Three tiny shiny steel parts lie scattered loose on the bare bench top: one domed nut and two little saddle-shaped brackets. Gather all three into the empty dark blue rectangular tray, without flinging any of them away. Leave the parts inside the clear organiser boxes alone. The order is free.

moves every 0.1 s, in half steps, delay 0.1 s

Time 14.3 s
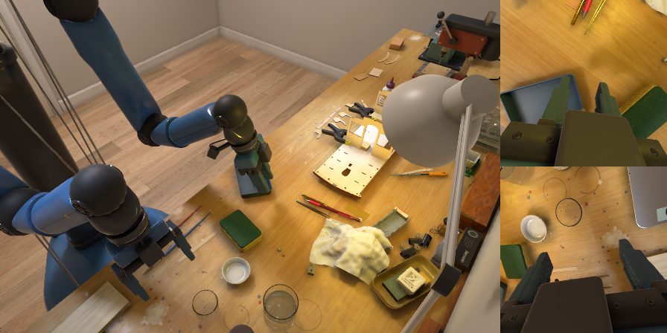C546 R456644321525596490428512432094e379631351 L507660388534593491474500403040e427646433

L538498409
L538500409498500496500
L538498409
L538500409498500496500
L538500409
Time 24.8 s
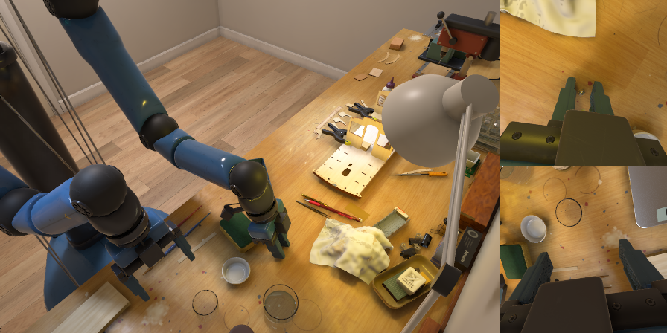C546 R456644321525596490428512432094e379631351 L513673350531594486460499408023e438632412

hold
hold
hold
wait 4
L499498498
hold
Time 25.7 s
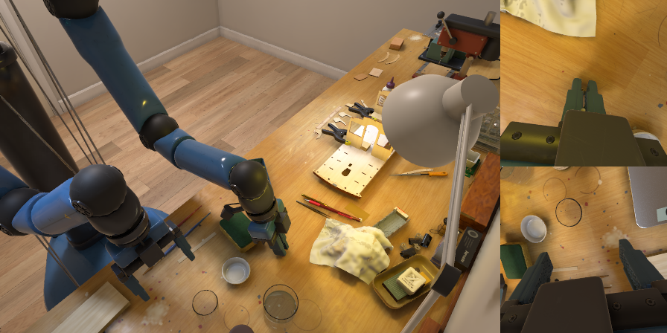C546 R456644321525596490428512432094e379631351 L513673350531594486460499408008e438632412

hold
hold
L498482501500500500497
L497460504
L493444519
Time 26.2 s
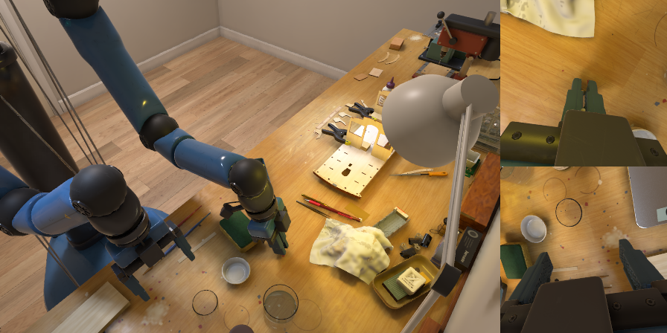C546 R456644321525596490428512432094e379631351 L513671350531594486460499408008e438632412

L487438542
L477456573
L471480596
L468494604
L467500607
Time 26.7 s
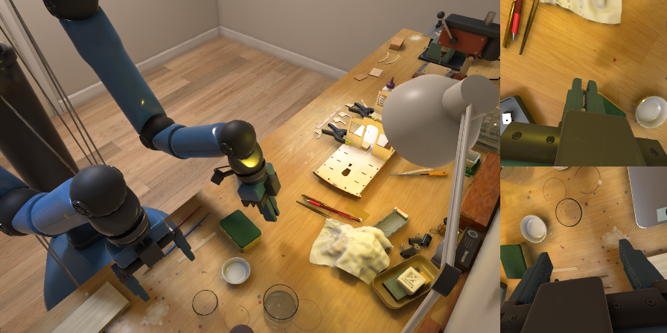C546 R456644321525596490428512432094e379631351 L507659370531594485460499409008e432640423

L467502607
L466502605
L467506602
L470514599
L476522580
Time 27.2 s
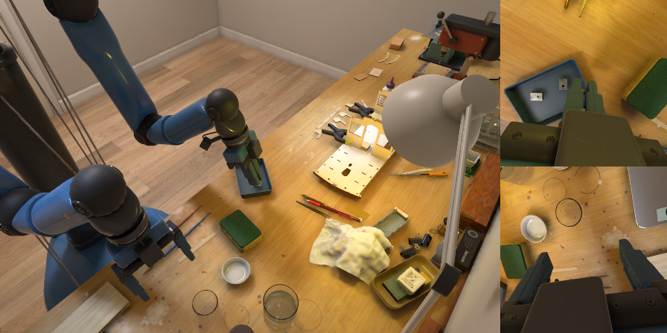C546 R456644321525596490428512432094e379631351 L499660396531594485460499409008e423648436

L482526555
L491518528
hold
hold
hold
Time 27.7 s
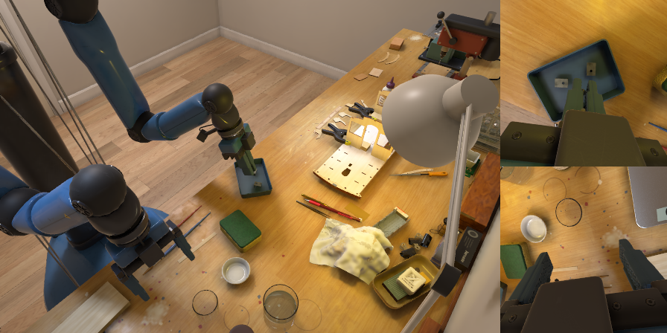C546 R456644321525596490428512432094e379631351 L495664406531594485460499409008e416651443

L500514500502500499500
L498528501
L498532501
L501526502
L501518502
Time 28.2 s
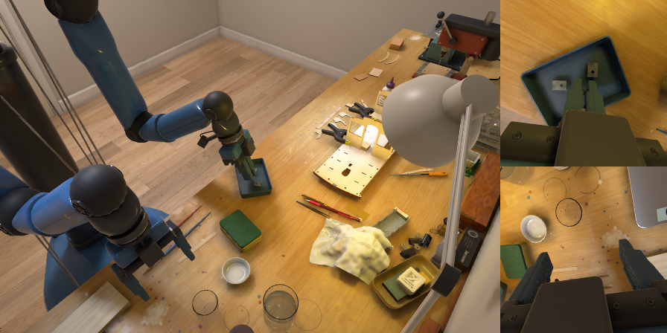C546 R456644321525596490428512432094e379631351 L495671406531594486460500409008e413652445

L500512500500498500510
L500506500
L500502500
hold
hold
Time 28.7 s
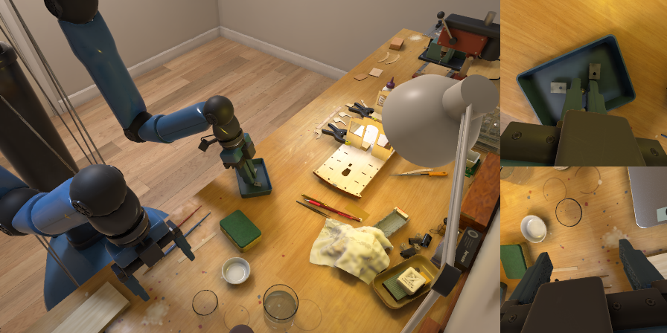C546 R456644321525596490428512432094e379631351 L496673406531594487460500408017e412652445

hold
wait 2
L498478501
L498456501
L496438502499500494500
L492426502497500488540
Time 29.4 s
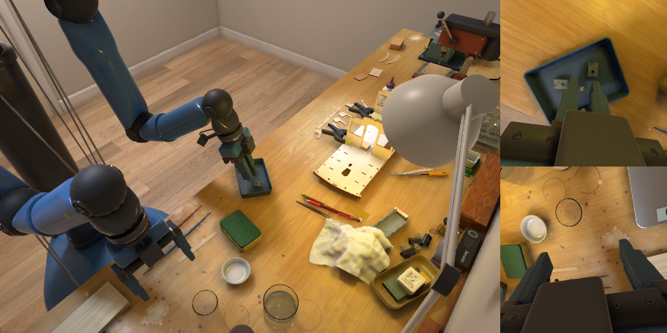C546 R456644321525596490428512432094e379631351 L495666406532594486460500408018e414652444

L479422508493500486540
L468428513492500484540
L467444514493500486540
L473460513495500489540
L484480508497500495540
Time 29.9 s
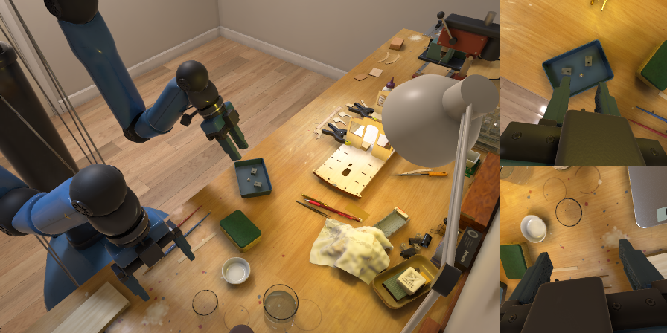C546 R456644321525596490428512432094e379631351 L489647409545587481460500408043e412652445

L495494503499500498540
L500500500500500500529
hold
hold
hold
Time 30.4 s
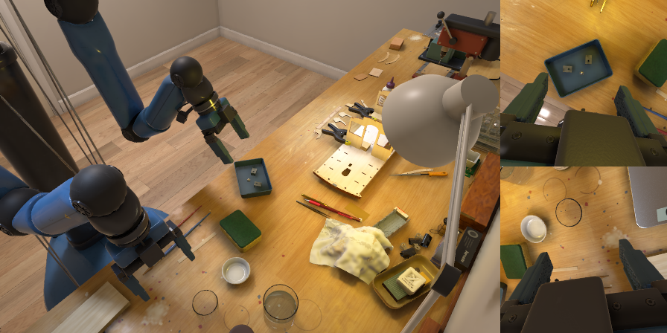C546 R456644321525596490428512432094e379631351 L487646409546586480460500408094e410653446

hold
hold
hold
hold
hold
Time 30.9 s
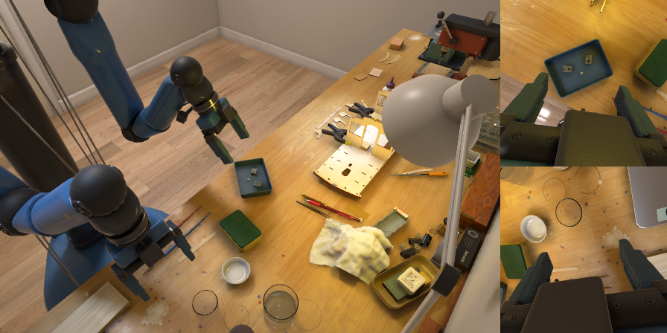C546 R456644321525596490428512432094e379631351 L487646409546586480460500408094e410653446

hold
hold
hold
hold
hold
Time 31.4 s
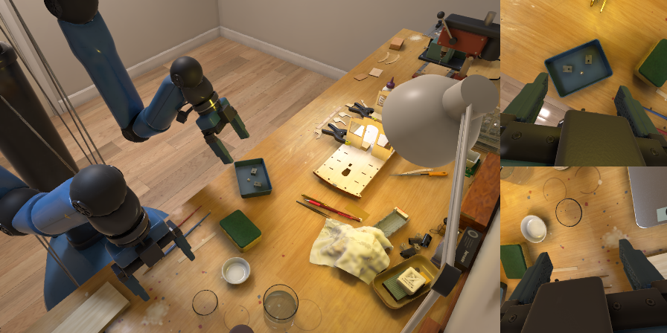C546 R456644321525596490428512432094e379631351 L487646409546586480460500408094e410653446

done
